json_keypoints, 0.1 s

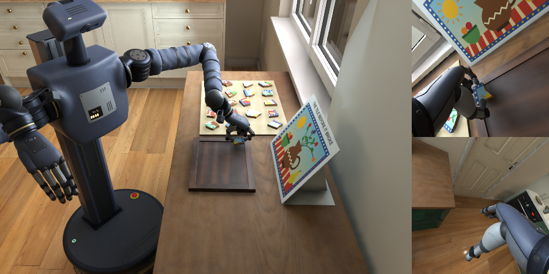R 420 -321 313, 0 0 -100, 100 0 0, 96, tips 15 -12 123, 21 106 124, 4 106 125, -13 107 122, -28 104 102. L 473 383 35, 0 -1 -100, -75 -66 1, 24, tips 17 -20 107, 17 -74 108, 6 -45 63, -10 -43 56, -22 -42 51. Base. Camera 1071 -532 891, -51 60 -61, 77 64 -1
{"right": {"points": [420.1, -320.5, 432.9, 362.0, -320.5, 312.9, 478.0, -320.6, 312.9], "thumb": [15.0, -12.0, 123.1], "index": [21.1, 105.6, 124.2], "middle": [4.0, 106.3, 125.3], "ring": [-12.5, 106.7, 121.6], "little": [-28.1, 104.4, 102.2]}, "left": {"points": [472.7, 384.2, 154.9, 455.7, 368.3, 35.1, 489.3, 397.4, 34.7], "thumb": [16.6, -19.6, 106.6], "index": [16.8, -73.6, 107.6], "middle": [6.3, -44.6, 62.7], "ring": [-10.4, -42.5, 55.8], "little": [-22.0, -41.7, 50.9]}, "base": [0.0, 0.0, 0.000]}

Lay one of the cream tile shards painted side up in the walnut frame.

{"right": {"points": [419.8, -320.6, 433.0, 361.7, -320.6, 313.1, 477.7, -320.7, 313.0]}, "left": {"points": [471.9, 384.7, 149.8, 460.6, 373.4, 29.9, 482.5, 392.4, 29.6], "thumb": [16.6, -25.0, 105.4], "index": [17.3, -67.3, 105.6], "middle": [6.3, -44.7, 62.7], "ring": [-10.6, -42.8, 55.4], "little": [-21.6, -41.7, 50.9]}}
